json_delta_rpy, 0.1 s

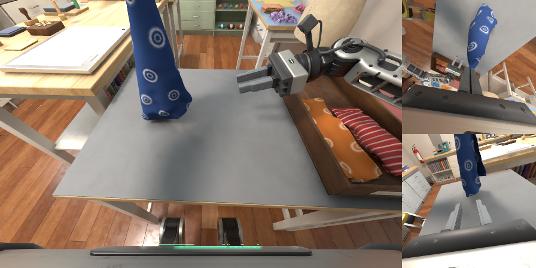R 436 -105 141, 2 95 -31, 100 -3 0, 34. L 462 105 379, 0 -42 -91, 97 22 -11, 2. Base. Head 0 53. Camera 114 0 352, 61 0 -80, 0 -100 0

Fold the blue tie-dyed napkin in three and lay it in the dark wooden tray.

{"left": {"position": {"x": 0.1, "y": -0.1, "z": -0.9}, "rotation": {"roll": 0.1, "pitch": 2.0, "yaw": 4.0}, "grip": 0.00}}
